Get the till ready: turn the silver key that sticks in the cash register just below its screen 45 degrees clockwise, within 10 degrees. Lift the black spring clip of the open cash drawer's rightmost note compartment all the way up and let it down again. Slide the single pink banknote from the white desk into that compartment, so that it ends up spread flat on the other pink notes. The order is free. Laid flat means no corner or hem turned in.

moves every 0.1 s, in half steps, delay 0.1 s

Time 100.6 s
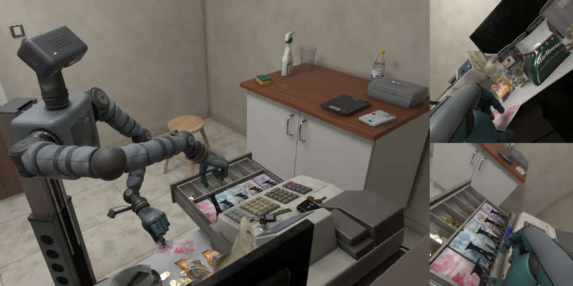C530 R494676490500600500584500555030t515516624i515578626m506543574r490540566l479539560e434613424 L444731476545577454451564559019t515477624i515431626m506457574r490460566l479461559e418676571

L494504496488484490500t501492499i501508498m500500499l500500499
L492502496488484490500t499504502i498493502m500500501r500500501l500500501
L492502496488484490500t499503501
L492502496488484490500i499494501
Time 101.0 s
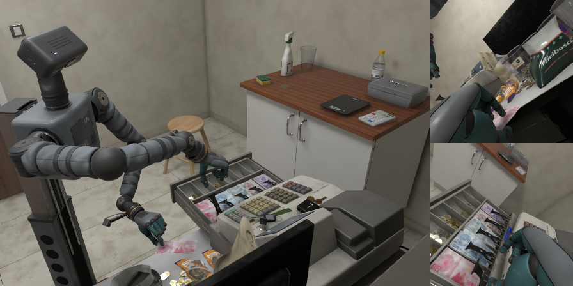C530 R494676489500600500584500555030t515516624i515578626m506543574r490540566l479539560e434613424 L444731475556569454450573547011t515472624i516436625m506457574r490460566l478461559e413681566

L494504496490484489500t500501500
L494504496492486490500
L495502498493490492500
L497500499493492494500
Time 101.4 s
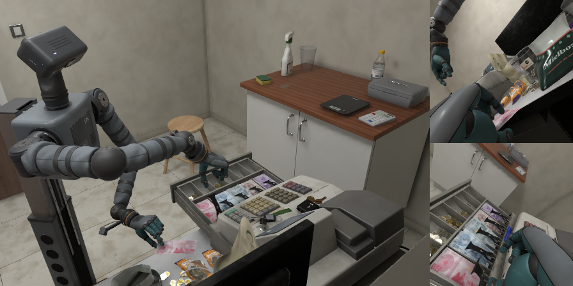C530 R494676489500600500584500555030t515516624i515578626m506543574r490540566l479539560e434613424 L443732474566560455451580535015t515475624i515432625m506457574r490460566l478461560e408685560

L497500499494494496500
L497500499
hold
hold
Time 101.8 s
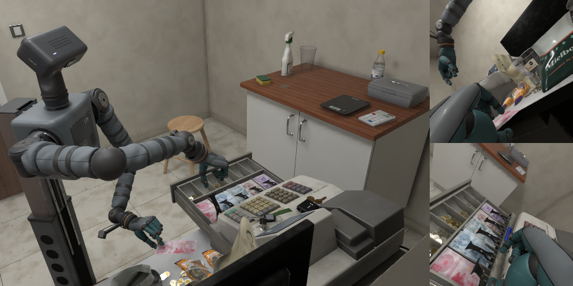C530 R494676489500600500584500555030t515516624i515578626m506543574r490540566l479539560e434613424 L443732474569557455452582531015t515474624i515432625m506457574r490460566l478461560e406686557

L501500496502494499500t500497500i500502500
L502500489502490499500t500495500i500504500
L501500491500492500500i500504500
Lt500496500i500504500
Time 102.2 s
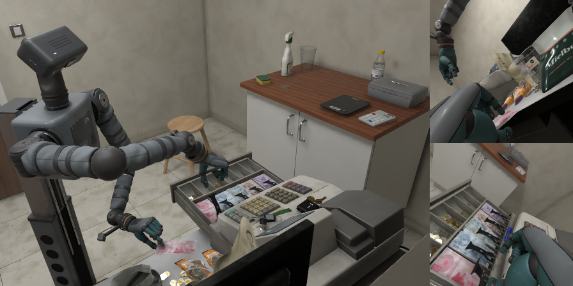C530 R494676489500600500584500555030t515516624i515578626m506543574r490540566l479539560e434613424 L443732473571557459451582529011t515471624i515434625m506457574r490460566l478461560e405687555

Lt500496500i500505500
hold
Lt500496500i500505500
Lt500496500i501505500
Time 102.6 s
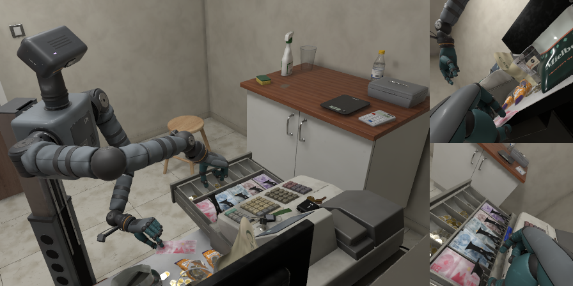C530 R494676489500600500584500555030t515516624i515578626m506543574r490540566l479539560e434613424 L443732473571557459450582529005t515467624i515439625m506457574r490460566l478461560e404687554

Lt500496500i501505500
Lt500496500i501505500
Lt499496500i500505500
Lt499496500i500505500
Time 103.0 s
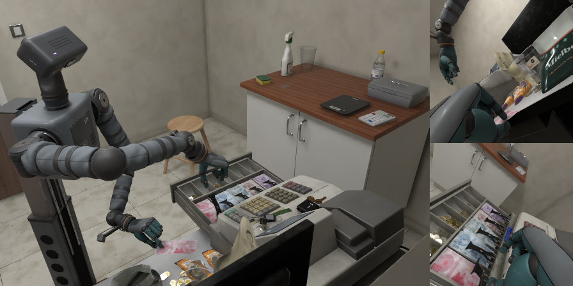C530 R494676489500600500584500555030t515516624i515578626m506543574r490540566l479539560e434613424 L443732473571557459450582529000t515462624i516445626m506457574r490460566l478461560e404687554

Lt500496500i501505499
Lt500495500i501506498
Lt500494499i501507498
Lt500493499i501506498
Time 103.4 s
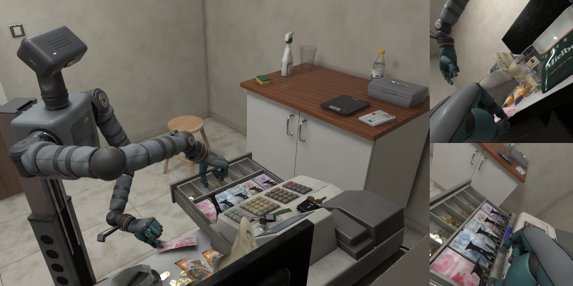C530 R494676489500600500584500555030t515516624i515578626m506543574r490540566l479539560e434613424 L443732473571557459450582529000t515461625i517447626m506457574r490460566l478461560e404687554

Lt501493498l500500499
Lt501487495i502511496m500500497r500500497l501500497
Lt502481493i503515494
Lt501480494i502515494m500500497r500500497
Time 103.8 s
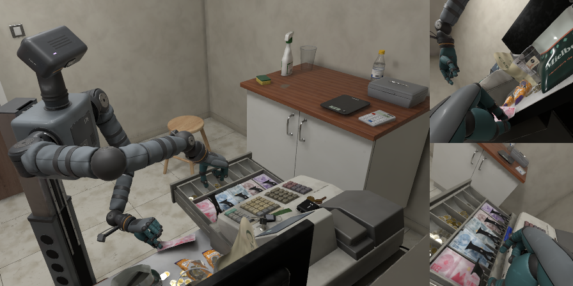C530 R494676489500600500584500555030t515516624i515578626m506543574r490540566l479539560e434613424 L443732473571557459450582529000t515462626i517448626m506457574r490460566l478461559e404687554

Lm500500497r500500497l501500497
Lm500500497r500500497
Lt500480494i495510496m500500497r500500497
Lt505484495m500500497r500500497l500500498
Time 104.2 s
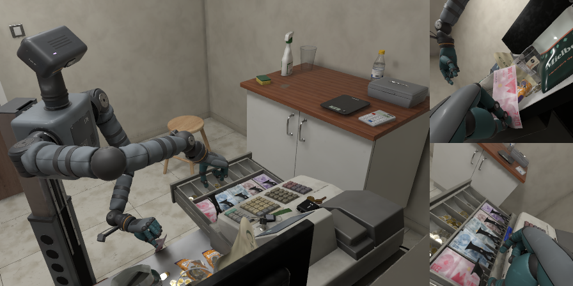C530 R494676489500600500584500555030t515516624i515578626m506543574r490540566l479539560e434613424 L443732473571557459450582529000t510456624i523457623m506457569r490460561l479461555e404687554

Li497507496m500500497l500500498
Li501510496m500500497r500499497
Lt511485496m500500497l500499498
hold
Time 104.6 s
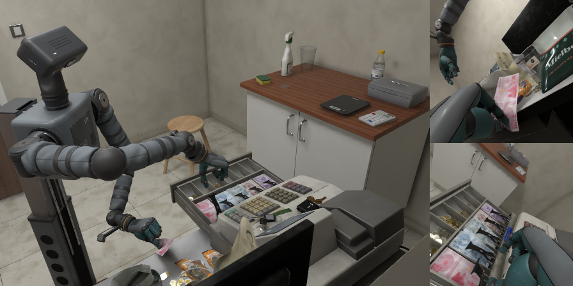C530 R494676489500600500584500555030t515516624i515578626m506543574r490540566l479539560e434613424 L443732473571557459450582529000t505455624i518455624m506456567r491460558l479461553e404687554

Lm500500497r499499499
Lm500500497l500499499
Lt510484496i501511495r499499499
Lr500498499l500499499
Li501511495
Lt508484495l500499500
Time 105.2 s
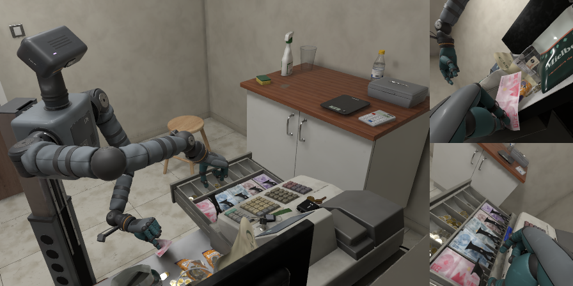C530 R494676489500600500584500555030t515516624i515578626m506543574r490540566l479539560e434613424 L443732473571557459450582529000t508455624i521456623m506455564r490458556l478459551e404687554

hold
hold
hold
L498492501
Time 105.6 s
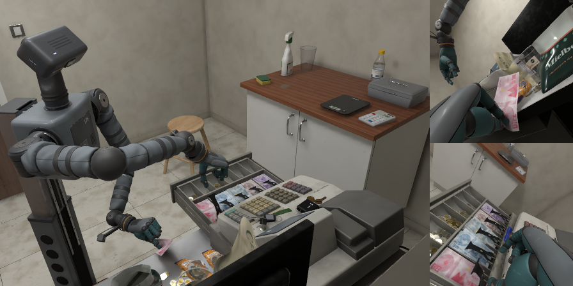C530 R494676489500600500584500555030t515516624i515578626m506543574r490540566l479539560e434613424 L443732473571557459450582529000t505455624i518455623m506454564r490457556l478458551e404687554

L498482501
L500470500
L503460503
L508452505
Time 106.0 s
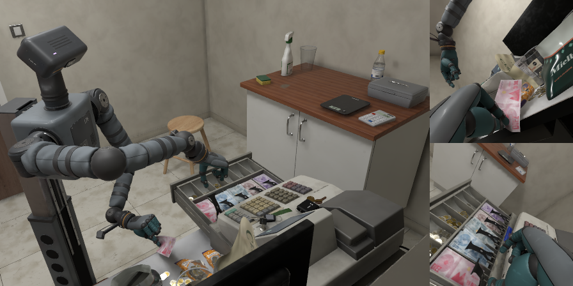C530 R494676489500600500584500555030t515516624i515578626m506543574r490540566l479539560e434613424 L444727473571557459450582529000t505455624i518455623m506454564r490457556l478458551e405687556

L514450508
L514454508e521486522
L514460508
L508470505
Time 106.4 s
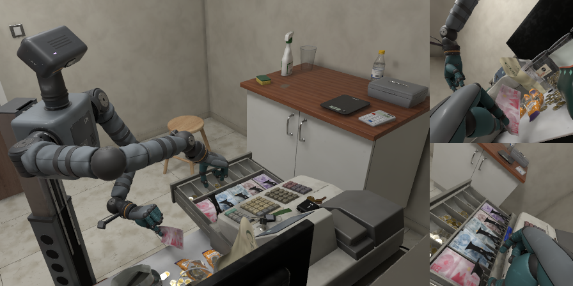C530 R494676489500600500584500555030t515516624i515578626m506543574r490540566l479539560e434613424 L447717474571558459450582529000t505455624i518455623m506454564r490457556l478458551e408684562

L506480504
L503490501
hold
hold
